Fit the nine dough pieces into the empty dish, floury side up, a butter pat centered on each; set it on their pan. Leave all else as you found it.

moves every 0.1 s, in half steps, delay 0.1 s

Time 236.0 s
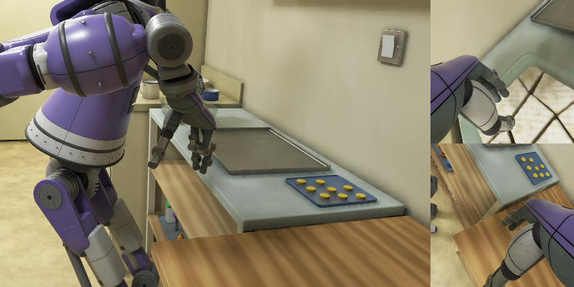C517 R489567434483596480563526573096t515488623i523606624m506606625r490540566e414532416 L481587702499600501401499487031t515476624i524430625m506430625r490460565e413520647

L590502400
L589500399498502499500
L589498399
L586500400500502500500
L583502396
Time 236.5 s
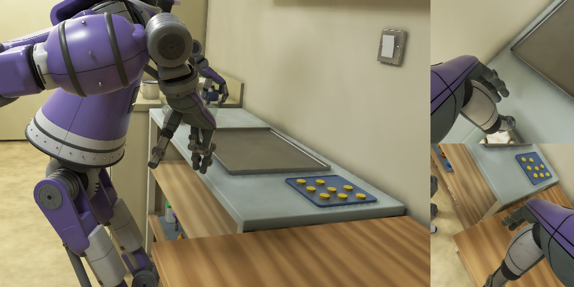C517 R489567434483596480563526573096t515488623i523606624m506606625r490540566e414532416 L507587673499600501401499489032t515477625i524430625m506430626r490460566e422503651

L582502391498502499500e567478524
L580502390497502498500e549528523
L579498396499502497500e549550523
L579498391e563554524
L576498394e578546521
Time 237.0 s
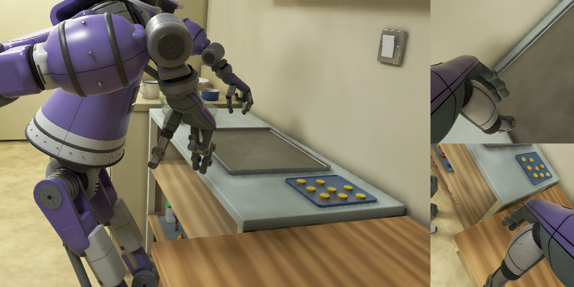C517 R489567434483597480563526573096t515488623i523606624m506606625r490540566e414532416 L529587643500600500400500491032t515477625i524430625m506430626r490460566e439507658

L574500388500502500500e597540517
L572500384e614536508
L566500386
L564498382
L562500381500502500500
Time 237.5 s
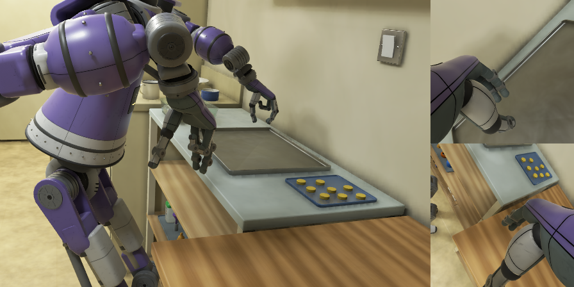C517 R489567434483596480563526573096t515488623i523606624m506606625r490540566e414532416 L548587612500600500400500492032t515477625i524430625m506430626r490460566e469517659

L560500377500504500500
L557500382e623524450
L554500379e623518436
L553500378500502500500e615518425
L548502377e604520416
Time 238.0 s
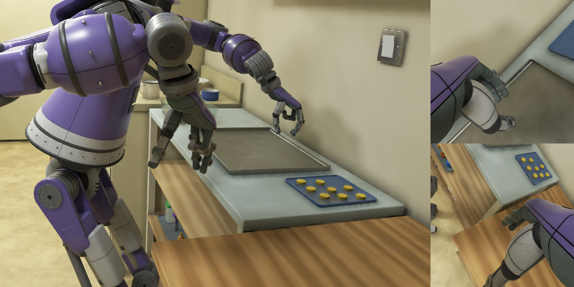C517 R489567434483596480563526573096t515488623i523606624m506606625r490540566e414532416 L564587579499600500400499494032t515477625i524430625m506430626r490460566e503524643

L546500376e596518406
L548498373499502497500e587514398
L546504376499504497500e573514394
L541524382e558522392
L535542395e542530399
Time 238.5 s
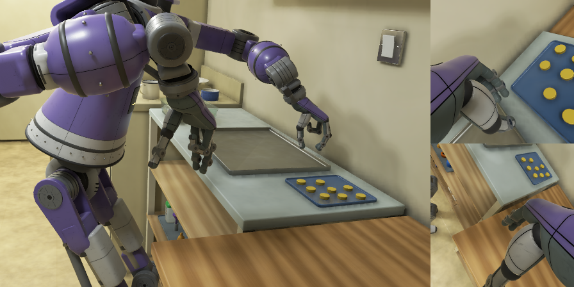C517 R489567434483596480563526573096t515488623i523606624m506606625r490540566e414532416 L575588549500600500400500496032t515477625i524430625m506430626r490460566e522527621

L527550420500502500500
L518544450
L509524477
hold
hold
